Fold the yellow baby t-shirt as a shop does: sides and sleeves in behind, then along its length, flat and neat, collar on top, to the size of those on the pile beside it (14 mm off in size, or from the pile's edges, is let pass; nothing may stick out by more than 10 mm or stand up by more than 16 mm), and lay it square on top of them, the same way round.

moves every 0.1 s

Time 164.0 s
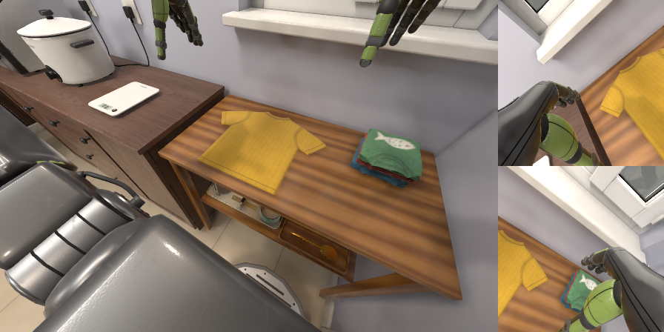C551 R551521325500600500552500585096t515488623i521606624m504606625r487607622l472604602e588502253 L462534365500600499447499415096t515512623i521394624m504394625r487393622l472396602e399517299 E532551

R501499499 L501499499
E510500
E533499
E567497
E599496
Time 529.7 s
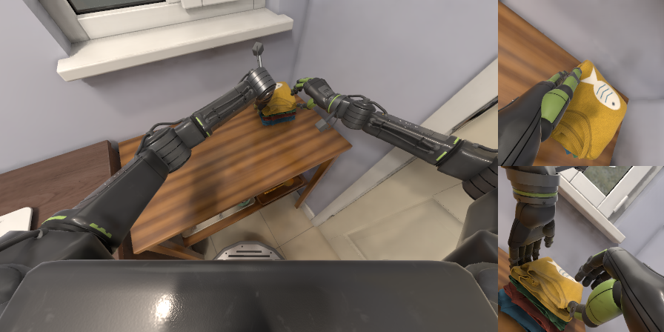C558 R545596379466573559457432559031t514524624i521570625m504570625r487571621l472572609e619566278 L530600391575543551565439456029t555396574i527356597m504347602r482355597l460379588e453577306 E500557

L502499499l500498497e500493502
Le501494503
L500499499
R499498499 L500498500
hold
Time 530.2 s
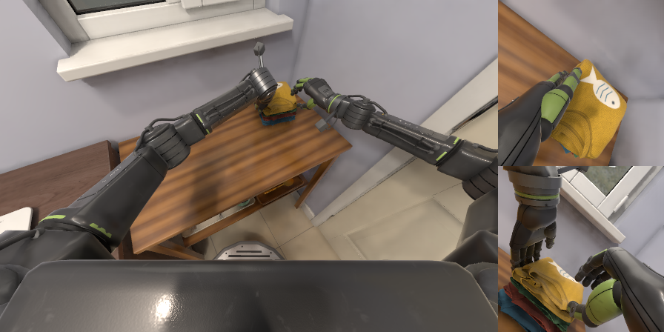C558 R545596379466573559457432559031t514524624i521570625m504570625r487571621l472572609e619566278 L530600391574543551566439456029t555396574i527356597m504347602r482355597l461379588e453575307 E500557

hold
hold
L496498498l500501500
L492497497l499498497
L489497496
L489496496
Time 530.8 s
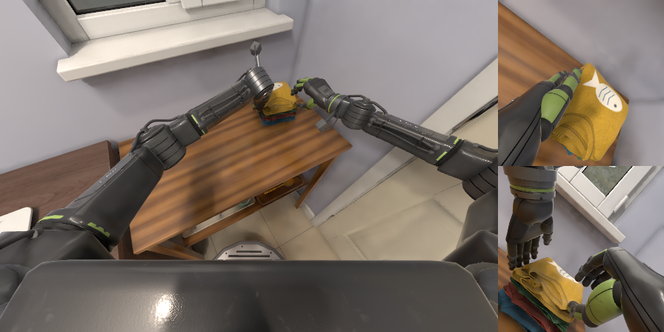C558 R545596379466573559457432559031t514524624i521570625m504570625r487571621l472572609e619566278 L527599390574543551566439456029t555396574i527356597m504347602r482355597l460380589e451576307 E500557

L494494495502503503500l500497496
L498493494504506507500
L500491492506508509500
L500491492506509509500
L500491494506509509500
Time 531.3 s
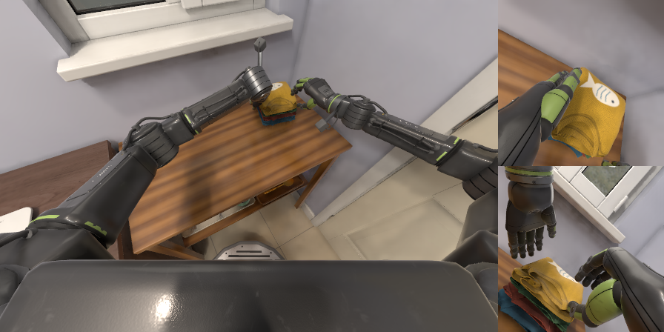C558 R545596379466573559457432559031t514524624i521570625m504570625r487571621l472572609e619566278 L527596387574549546567452442029t555396574i527356597m504347602r482355597l461379588e446574307 E500557

L501491494506509510500e495491503
L501492495507509510500e495490503
L502492496507510510500
L502493496507510511500
L502494497507510511500
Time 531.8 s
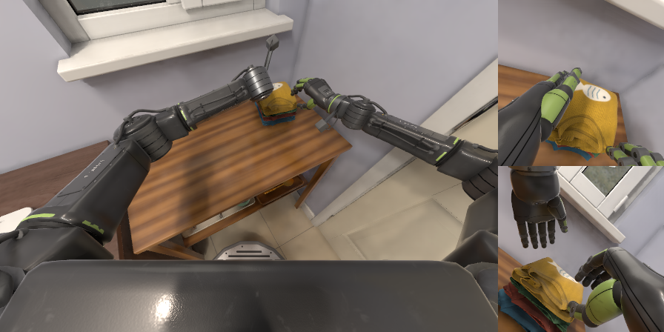C558 R545596380466573559457432559031t514524624i521570625m504570625r487571621l472572609e619566278 L528593384571558539562474426029t555396574i527356597m504347602r482355597l461379588e444570309 E500557

L503496498507511512500
L504496499507511512500
L504497500508511512500
L504499501508511512500
L504501503508511512500
